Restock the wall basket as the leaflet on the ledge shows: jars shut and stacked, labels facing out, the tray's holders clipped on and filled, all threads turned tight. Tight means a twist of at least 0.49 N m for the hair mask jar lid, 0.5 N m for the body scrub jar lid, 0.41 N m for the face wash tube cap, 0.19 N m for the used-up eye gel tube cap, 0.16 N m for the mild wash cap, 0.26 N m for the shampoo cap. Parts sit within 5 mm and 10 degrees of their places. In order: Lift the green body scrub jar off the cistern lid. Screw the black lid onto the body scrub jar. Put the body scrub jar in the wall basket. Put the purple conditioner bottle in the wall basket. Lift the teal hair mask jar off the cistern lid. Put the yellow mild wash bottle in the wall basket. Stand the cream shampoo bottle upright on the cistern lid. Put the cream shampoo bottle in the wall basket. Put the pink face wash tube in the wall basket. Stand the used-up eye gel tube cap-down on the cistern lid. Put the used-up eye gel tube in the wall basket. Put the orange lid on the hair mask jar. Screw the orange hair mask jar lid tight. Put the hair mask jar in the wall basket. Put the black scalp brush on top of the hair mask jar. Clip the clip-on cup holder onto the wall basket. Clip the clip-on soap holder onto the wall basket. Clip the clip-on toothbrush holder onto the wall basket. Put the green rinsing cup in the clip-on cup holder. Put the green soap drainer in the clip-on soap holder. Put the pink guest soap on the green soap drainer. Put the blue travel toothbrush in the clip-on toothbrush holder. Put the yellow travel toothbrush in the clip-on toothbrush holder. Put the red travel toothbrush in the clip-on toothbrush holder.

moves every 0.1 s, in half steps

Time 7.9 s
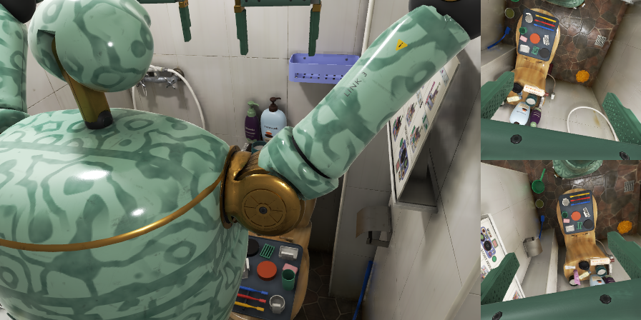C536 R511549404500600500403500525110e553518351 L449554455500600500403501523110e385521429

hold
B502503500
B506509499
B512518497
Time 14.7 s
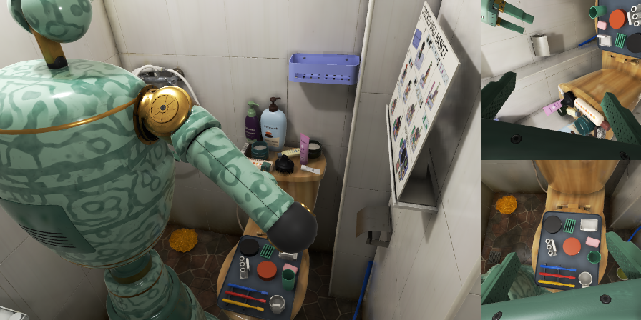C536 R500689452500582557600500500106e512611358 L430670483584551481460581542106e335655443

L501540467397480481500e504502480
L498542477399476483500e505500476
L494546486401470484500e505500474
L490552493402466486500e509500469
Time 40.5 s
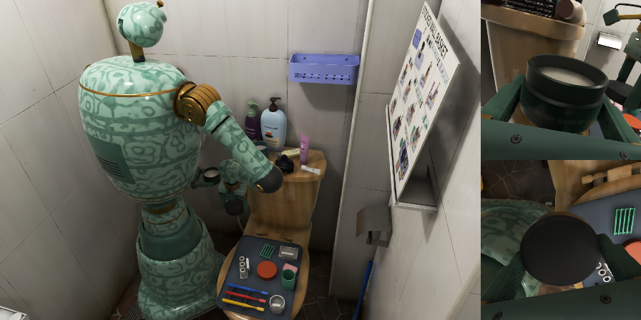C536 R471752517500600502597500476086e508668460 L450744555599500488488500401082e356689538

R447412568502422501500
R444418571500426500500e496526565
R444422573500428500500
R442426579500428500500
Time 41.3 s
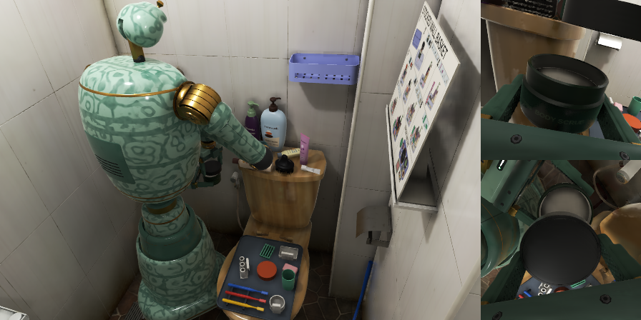C536 R448724551499600502565500576086e503676499 L450744555599500488488500401082e356689538

R476520555497450497500e466506559
R487532530498472499500
R497532510
R501520498
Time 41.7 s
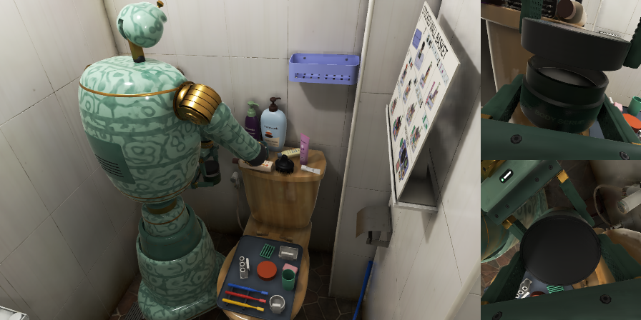C536 R445731557500600500551500586086e498677507 L450744555599500488488500401082e356689538

hold
hold
R500500500
R500500500501500498500
R502504499501500496500
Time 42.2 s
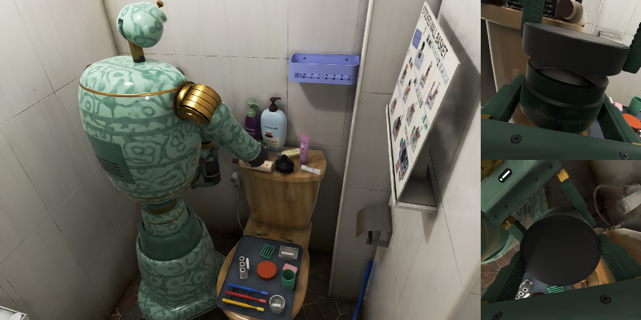C536 R445731557500600500551500586086e498677506 L450744555599500488488500401082e356689538

R504506499501502496500
R502510499501516496500
R501512498501534498500
R501510498502550501500
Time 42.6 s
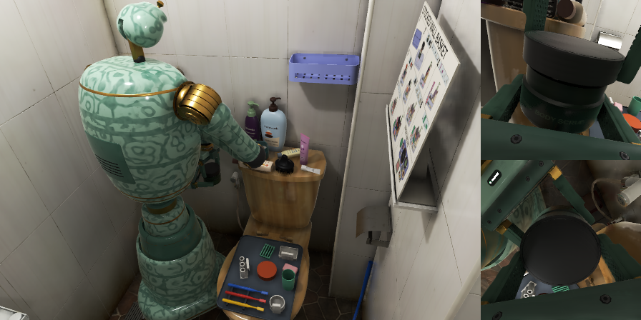C536 R446733556502600500558498581086e496678505 L450744555599500488488500401082e356689538

R501508498502558501500
R501510498502558499500e480516482
R500514500502552499500e478516483
R500514500501536498500
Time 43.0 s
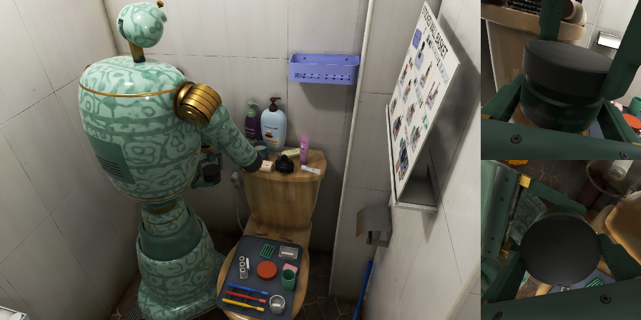C536 R446735556502600500586498551086e493681501 L450744555599500488488500401082e356689538

R500514500500520500500
hold
hold
hold
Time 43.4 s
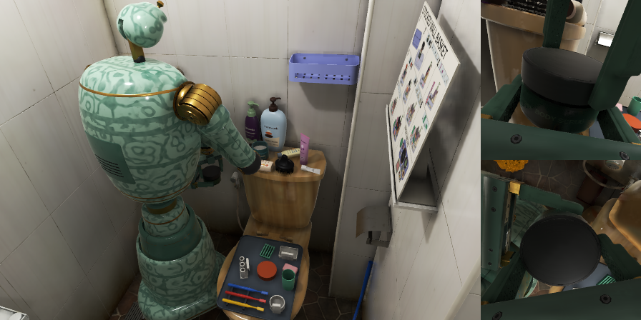C536 R446737556502600500592498539086e492682501 L450744555599500488488500401082e356689538

R500502500501524498500
R501504498502552499500
R501504498502576499500
R501504498502594499500e460520474
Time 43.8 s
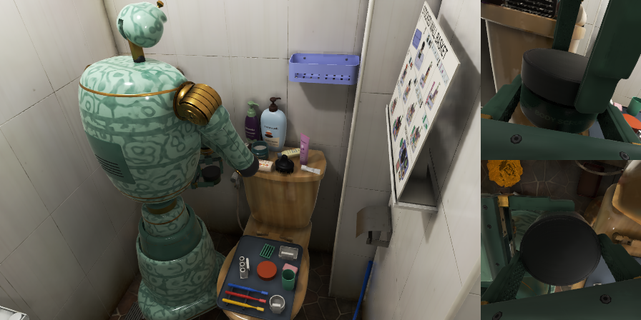C536 R446738556502600501600498507086e489683498 L450744555599500487487499401082e356689538

R500504500502604499500
R501502498502604499500
R502502499501606498500
R502504499501606498500e441518475
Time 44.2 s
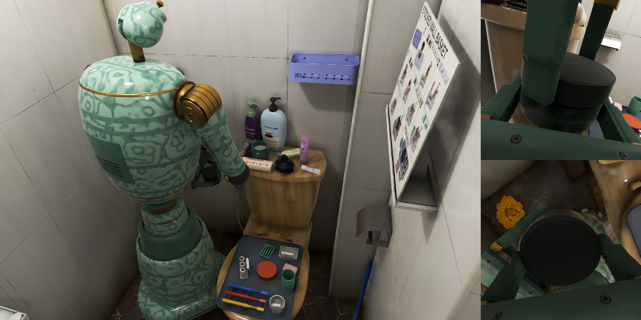C536 R445738556502600500576499435086e479687493 L450744555599500487487500401082e356689538

R500504500501604498500
R501502498503604497500
R502502499503604497500
R502504499501606498500
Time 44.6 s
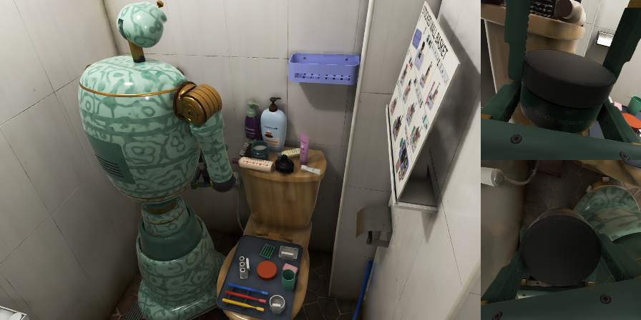C536 R445738557502600501509500400086e466690487 L450744555599500487487500401082e356689538

R502504499501606498500
R501504498502604499500
R501504496502606499500e440496491
R503502497502606499500e466496494
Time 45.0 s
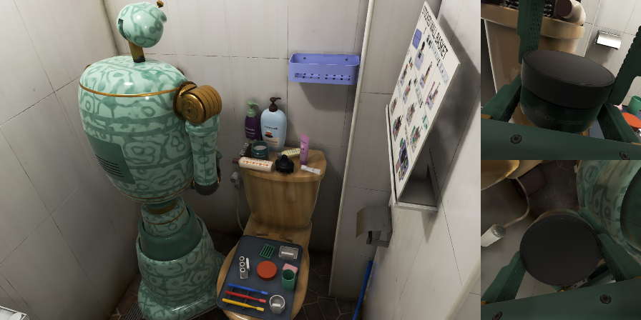C536 R445738557502600500445501417086e451690485 L450744555599500487487500401082e356689538

R503502497502606499500e488498499
R502504499502604499500e498500499
R501504498502606499500e504500499
R501502496502606499500e504500499
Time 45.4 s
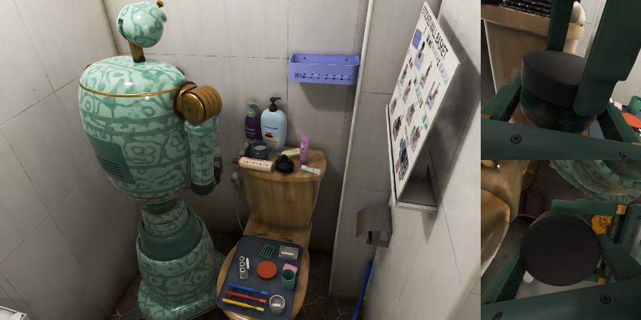C536 R446738557502600500401502490086e450690485 L450744555599500487487500401082e356689538

R503502497502604499500e502500499
R503504497502604499500e502500499
R501504498502598499500e502500499
R501502498502590499500e501500498
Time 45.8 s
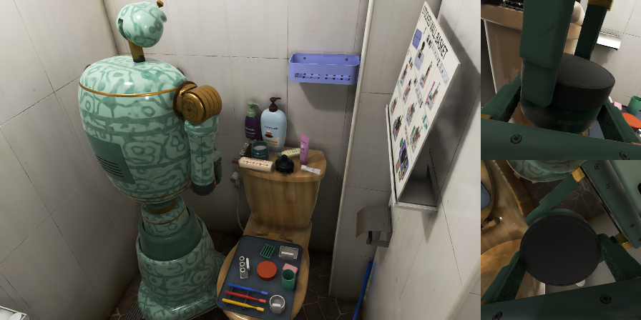C536 R446738557502600500416501554086e450690485 L450744555599500487487500401082e356689538

R501502496500570500500e504502499
R501502496500550500500e500500500
R501502498500528500500
hold
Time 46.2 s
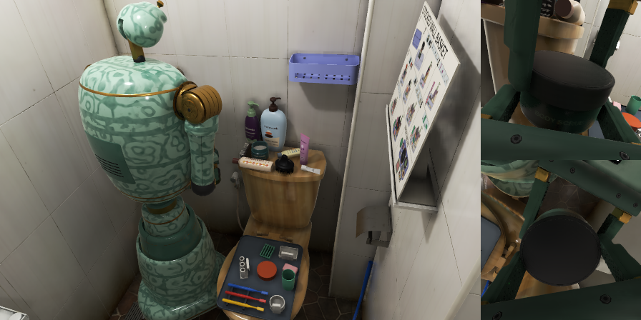C536 R446738557502600501448500586086e450690484 L450744555599500486486500401082e356689538

hold
R501502498501512498500e504500499
R501502498501524498500e502500501
R501502498500526500500e502500501
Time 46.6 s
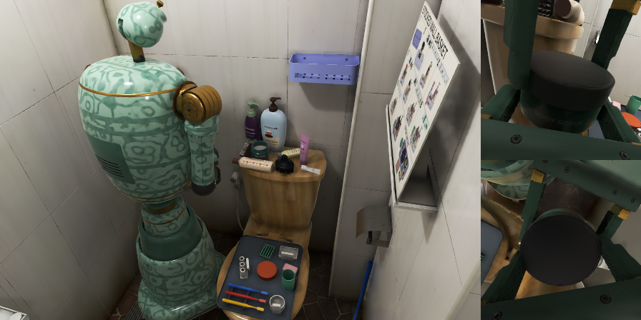C536 R446738557502600501454500589086e450690484 L449744555599500486486500401082e356689538

R501502498500524500500
hold
hold
R500500500500500500500
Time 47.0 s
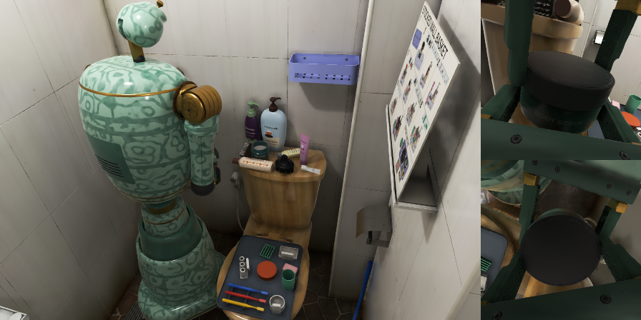C536 R446738557502600501464500593086e450690484 L449744555599500485485500401082e356689539

hold
L501498502500496500500
hold
R499500498500502500519
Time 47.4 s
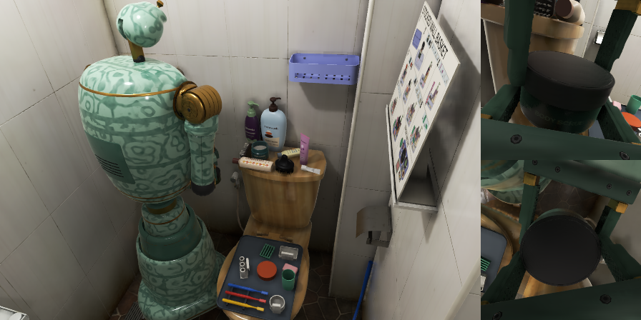C536 R446738557502600501463500593086e450690484 L450744555599500486486500401082e356689538

hold
hold
hold
hold
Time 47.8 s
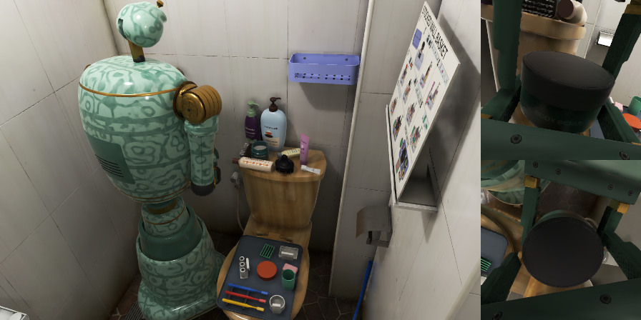C536 R446738557502600501464500593105e450690484 L450744555599500488488500401082e356689538

R500500500498494499500
R500502500497480497500
R498500499495454496500
R498500499494432498500e540504514
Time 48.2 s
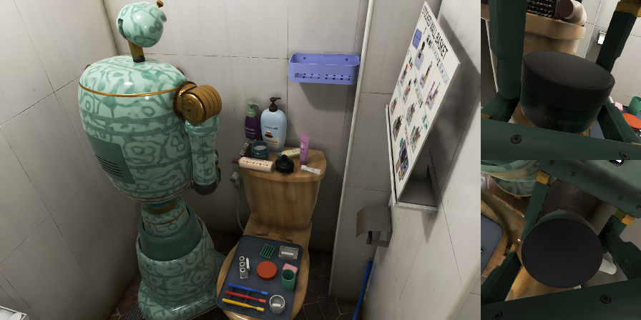C536 R446738557503600499449502586105e452690485 L450744555599500487487500401082e356689538

R498500499492418498500
R498500499490412499500
R498498499490410499500e550498523
R499498498489410501500
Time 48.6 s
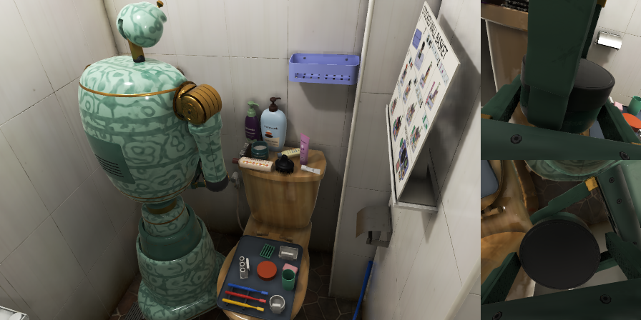C536 R445738556507600496405508530105e462690489 L450744555599500487487500401082e356689538

R499500498489412501500
R499500498487412502500
R499498498487412502500e544490529
R501498498486412504500
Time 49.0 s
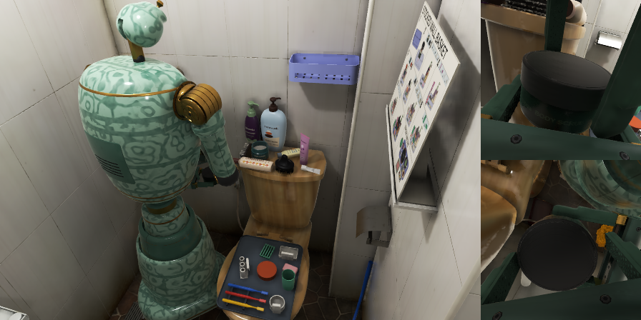C536 R445738556510599492407506464105e471689495 L450744555599500487487500401082e356689538

R501498498486412504500
R501498498484412504500
R501498498484414506500
R501498498483412508500
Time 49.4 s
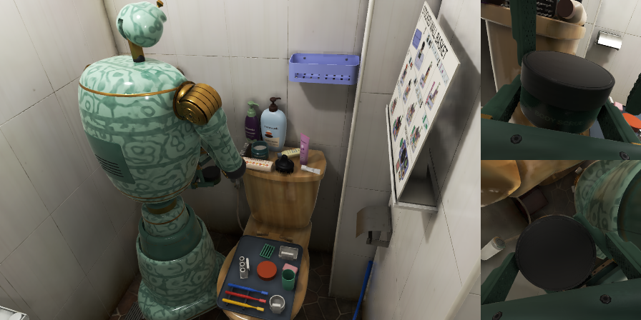C536 R445738555513598488449496414105e478686501 L450744555599500487487500401082e356689538

R502500499483412508500
R502500499483414508500
R501498498483414510500
R501498498481412509500
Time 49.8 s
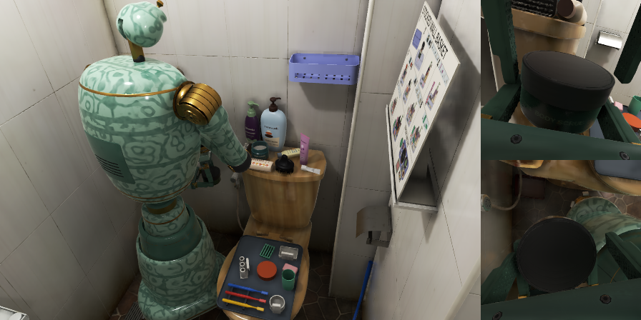C536 R446738555516598485512483402105e483683507 L449745555599500488488500401082e356689538

R494498498480412511500
R494500498480412513500
R495502496477412514500
R497502495475412514500
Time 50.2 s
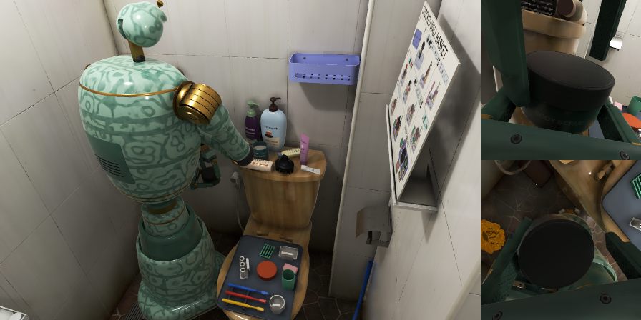C536 R446738556519597483563475427105e486680512 L449745555599500488488499401082e356689538

R495502494475412514500
R499502498475412514500e497494518
R499498502477414514500
R498498501477414516500
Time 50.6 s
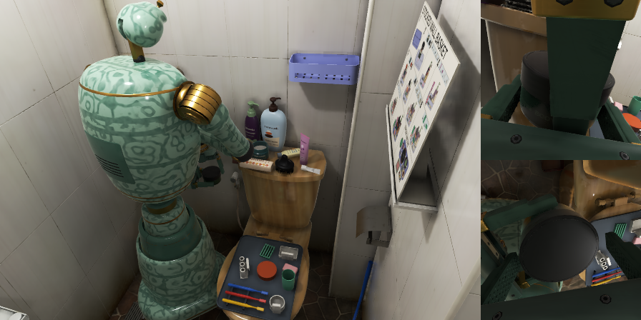C536 R446738555522595479596475485105e486678516 L450744555599500487487500401082e356689538

R499498502475414516500
R500500500475416516500
R500500500477424516500e493498509
R500498500479434515500
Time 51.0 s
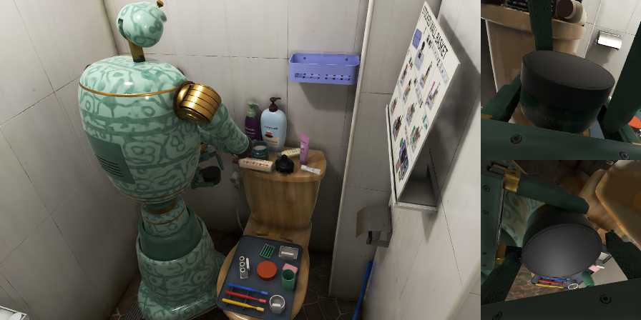C536 R446738555525594476585491553105e485677520 L450744555599500487487500401082e356689538

R498498499484450512500
R500498500490468507460
R500500500495484503460
R500500500498496501460
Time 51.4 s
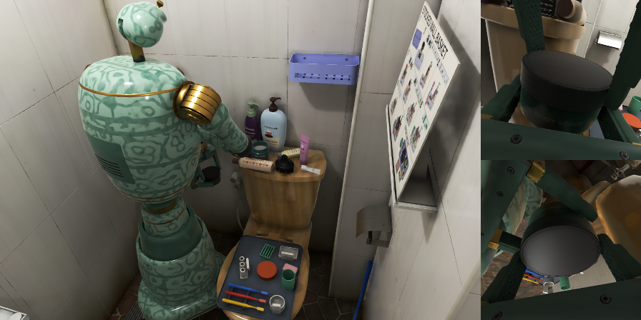C536 R446738556526593475572499570087e485677521 L450744555599500488488500401082e356689538

R497500497499500502490
R497500497500500500490
R497500497500500500490
hold
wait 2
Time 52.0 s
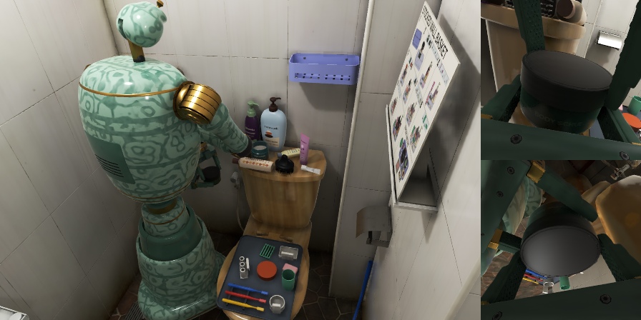C536 R446738556526593475572498570087e485677521 L449744555599500488488500401082e356689538

hold
L502498501500500500524
hold
hold
hold
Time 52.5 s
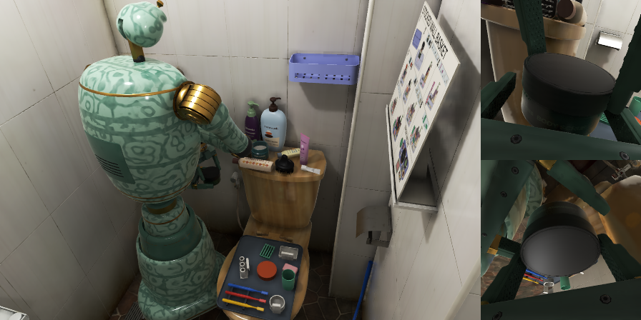C536 R446738555526593475572499570087e485677521 L450744555599500488488500401106e356689538

R502492499
R509476498
R518456495501504498500 L496498501
R524436488502514492500e554450536 L484498504
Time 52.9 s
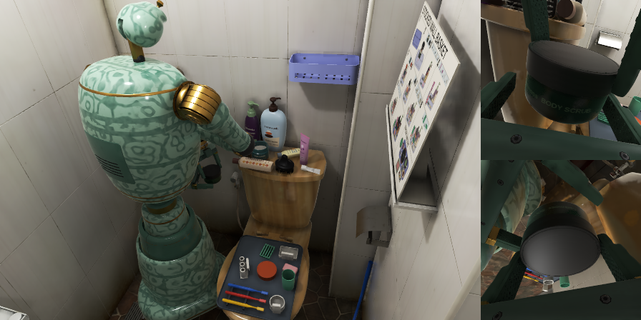C536 R448733555526593475573498569087e488675522 L450744555599500488488500401106e356689538

R526426476505528483500e565418563 L472500504
R529424463508546471500e560400573 L463498506
R534426456511558463500 L458498509
R540428455511562462500 L456498508
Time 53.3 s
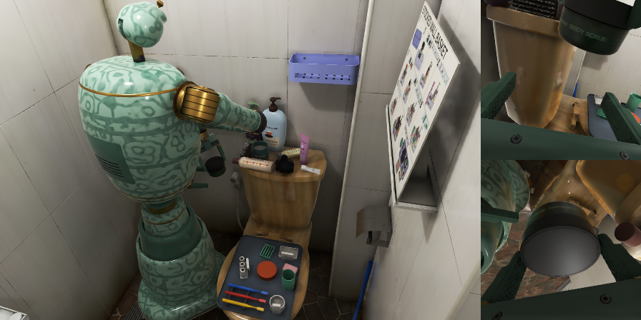C536 R454718548535590473587479544087e501656535 L442744557599500488488500401106e350688537

R543430460512564460500 L459498507
R545436465514564460500 L467498505
R548440472515562461500 L478498504
R550444477517562463500
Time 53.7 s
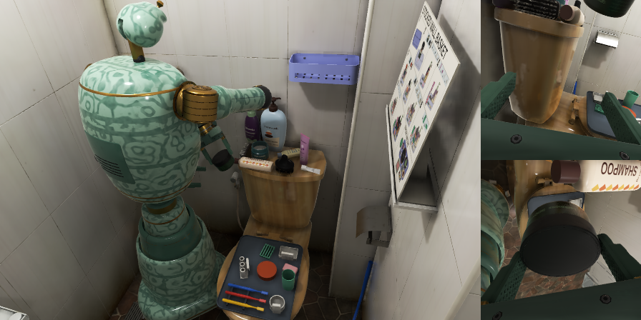C536 R464705540544582464588452499087e506636543 L435743558599500488488500401106e345687537

R553446482519562464500e524422505
R554448484521562462500e526426495
R558450487521562462500e529432486
R559452492525562465500e536434475
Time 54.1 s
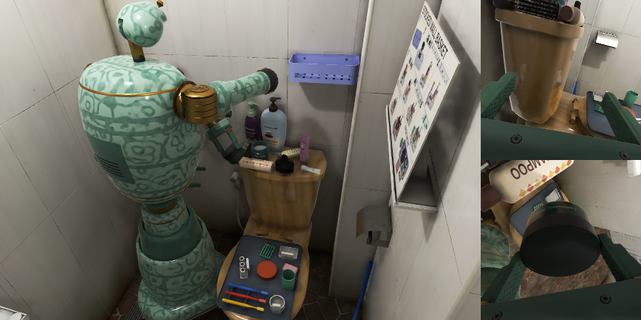C536 R476694537547576455562436455087e513620542 L435743558599500488488500401106e345687537

R561454497526562468500
R563454499530562469500
R562454501531560472500
R560452503532560474500
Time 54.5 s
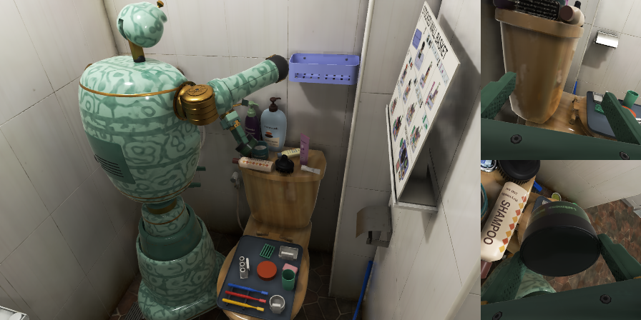C536 R489685536542577452519440422087e521606533 L435743558599500488488500401106e345687537

R562450503534560476500
R561448505535558479500e535448423
R561446505537558481500
R561440505540560484500
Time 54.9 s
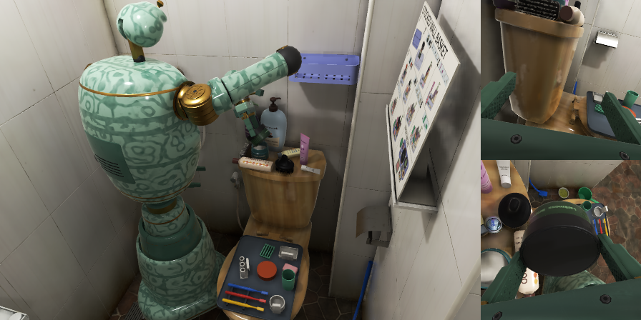C536 R502674537533584456473464411087e529594515 L435743558599500488488500401106e345687537

R560436503541558487500
R558432502542556491500
R556426500543556494500
R554420499542558498500
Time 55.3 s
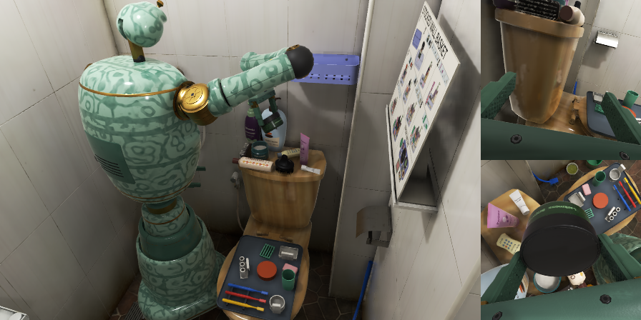C536 R515660538523594473435495425087e533587490 L435743558599500488488500401106e345687537

R553414497543556502500
R553408497543556504500
R554400495544556506500
R552396492543554510500e491534423
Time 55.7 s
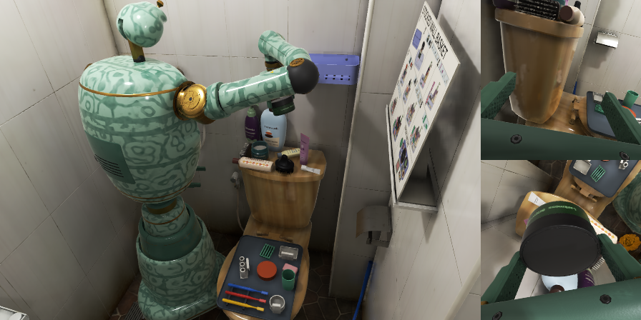C536 R525643537514599494411510455087e532589467 L435743558599500488488500401106e345687537

R552392492540552512500e492532441
R552390492538552513500e492520462
R552388498535550514500e493504479
R554388507532550513500e496486499
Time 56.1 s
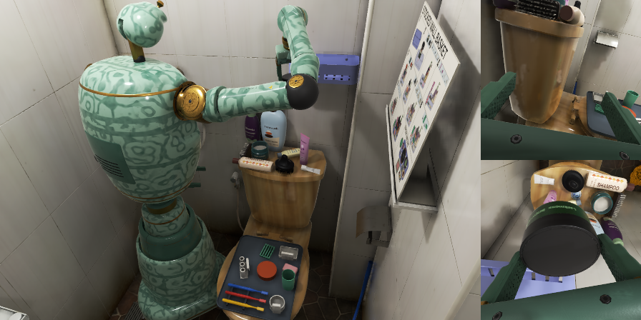C536 R538617536507597523400507501087e530594457 L435743558599500488488500401106e345687537

R560396523526550510500e500472521
R565416550519550506500
R564442573512548503500
R556474587502540499500
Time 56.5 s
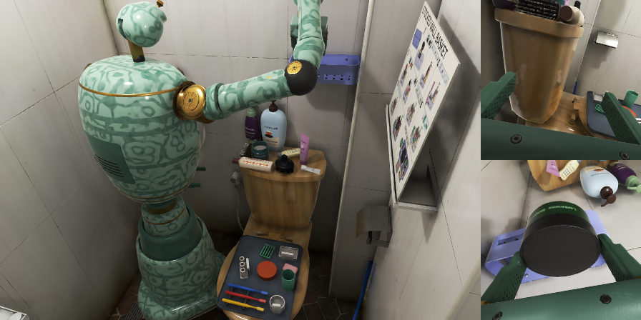C536 R551599545512593534407498537087e530585466 L435743558599500488488500401106e345687537

R543496581497530497500
R527506560495520496500
R515506535497510497500
R504504514
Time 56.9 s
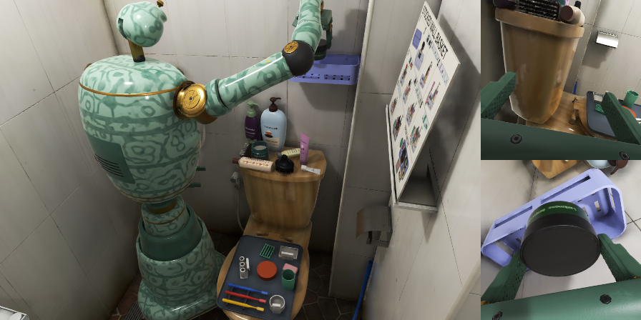C536 R558599558518594529415501552087e530579479 L435743558599500488488500401106e345687537

hold
hold
hold
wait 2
R498498501
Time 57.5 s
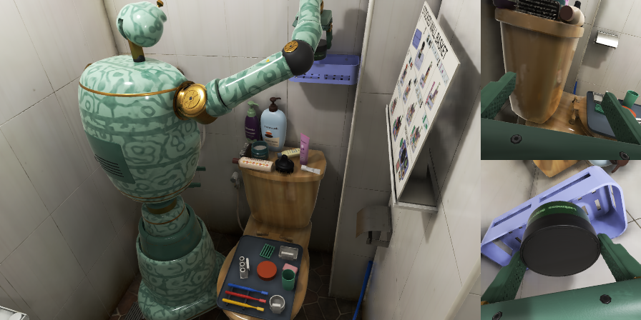C536 R558599559519594529414501552087e530579480 L435743558599500488488500401106e345687537

hold
hold
hold
R506500514
